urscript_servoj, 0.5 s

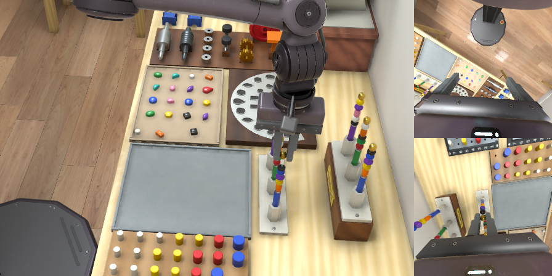R joints 99 50 -125 39 -76 25 21, 535 -576 190, -1 0 -100, -85 52 0, 12. L joints 155 7 -109 116 -46 53 -150, 304 -52 413, 0 0 -100, 0 100 0, 110. Torso joints 855. Base. Camera 85 -1170 922, 32 65 -69, 90 -43 2
servoj([1.7309, 0.8803, -2.1818, 0.6790, -1.3340, 0.4370, 0.3676]) # right
rq_move(226) # right
servoj([2.7115, 0.1221, -1.8953, 2.0204, -0.8039, 0.9267, -2.6220]) # left
rq_move(0) # left
set_torso([0.855])
set_base([0.000, 0.000, 0.0000])

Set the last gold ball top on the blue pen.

servoj([1.6966, 0.8802, -2.1716, 0.6752, -1.3064, 0.4362, 0.3773]) # right
rq_move(238) # right
set_base([0.000, 0.000, -0.0002])
